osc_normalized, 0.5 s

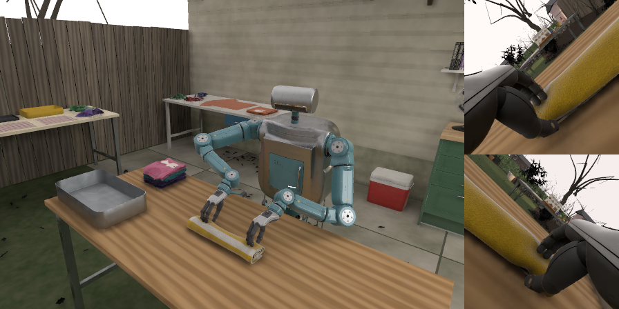R 571 -118 843, 41 1 -91, 91 4 41, 43, tips 15 20 124, 21 79 125, 4 78 125. L 570 124 842, 41 -1 -91, -91 2 -41, 40, tips 15 -21 125, 21 -76 125, 4 -76 125. Base. Camera 1403 690 1576, -72 -60 -34, -64 76 2

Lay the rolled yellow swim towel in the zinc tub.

[0.015, -0.005, 0.106, -0.006, 0.354, -0.001, -0.15, 0.005, -0.034, 0.000, 0.000, -0.005, 0.002, 0.001, -0.005, -0.001, 0.009, 0.001, 0.104, 0.008, 0.344, 0.002, -0.08, -0.001, 0.020, -0.001, 0.000, 0.000, -0.001, 0.000, -0.020, -0.001, 0.000, 0.000, 0.000]
